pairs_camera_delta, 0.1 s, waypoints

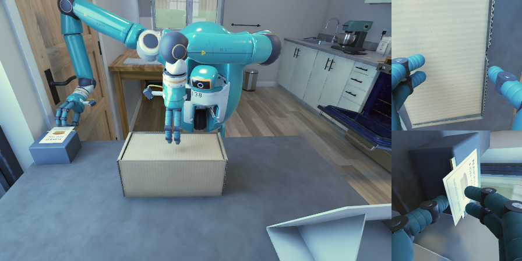R -515 -21 820, -9 83 -55, -3 -55 -83, 19, tips 0 -19 145, 12 17 147, -12 18 147. L -60 -4 625, -4 80 59, 5 -59 80, 77, tips 0 47 146, 12 -46 146, -12 -47 147. Base. Camera 498, 4 -86 -50

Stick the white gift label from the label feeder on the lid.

R: position x=+0 y=+3 z=-4 rotation rx=+0.1 ry=+0.0 rz=+0.1 grip=-7 thumb thumb_x=+0 thumb_y=+4 thumb_z=+0 index index_x=+0 index_y=-4 index_z=+0 middle middle_x=+0 middle_y=-4 middle_z=+0 | L: position x=+7 y=+2 z=-5 rotation rx=-0.2 ry=+7.4 rz=+4.1 grip=-1 thumb thumb_x=+0 thumb_y=+0 thumb_z=+0 index index_x=+0 index_y=+0 index_z=+0 middle middle_x=+0 middle_y=+0 middle_z=+0 | base forward=-1 left=+0 turn_left=+0.0
